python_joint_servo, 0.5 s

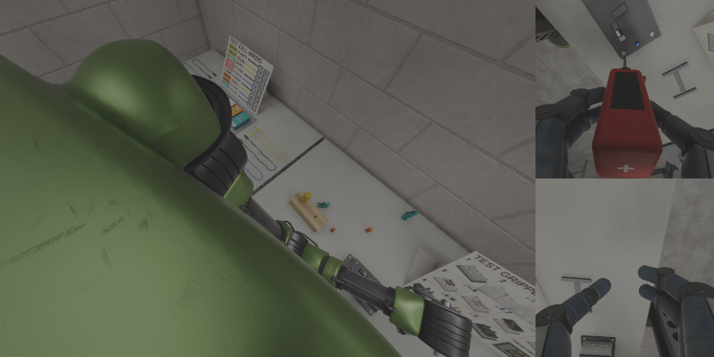R joints 78 19 94 42 -106 107, 251 -690 179, 0 0 -100, -99 -17 0, 30, tips 0 -24 146, 12 23 146, -12 23 146. L joints -70 25 95 -13 -78 -146, 282 -345 240, -11 -19 -98, 78 -62 3, 36, tips 0 27 144, 12 -26 146, -12 -26 146. Torso joints 724. Base. Camera 73 42 889, 29 33 -90, 75 -66 0
right.servo_j([1.366, 0.333, 1.642, 0.734, -1.852, 1.862])
right.gripper.move(0.030)
right.move_thumb(0.000, -0.024, 0.146)
right.move_index(0.012, 0.023, 0.146)
right.move_middle(-0.012, 0.023, 0.146)
left.servo_j([-1.230, 0.428, 1.659, -0.223, -1.361, -2.540])
left.gripper.move(0.036)
left.move_thumb(0.000, 0.027, 0.144)
left.move_index(0.012, -0.026, 0.146)
left.move_middle(-0.012, -0.026, 0.146)
torso.move(0.724)
base.move(0.000, 0.000, 0.000)

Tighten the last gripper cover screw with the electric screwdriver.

right.move_index(0.012, 0.023, 0.147)
right.move_middle(-0.012, 0.023, 0.147)
left.servo_j([-1.223, 0.413, 1.641, -0.215, -1.337, -2.539])
left.gripper.move(0.021)
left.move_thumb(0.000, 0.004, 0.136)
left.move_index(0.012, -0.006, 0.140)
left.move_middle(-0.012, -0.006, 0.139)
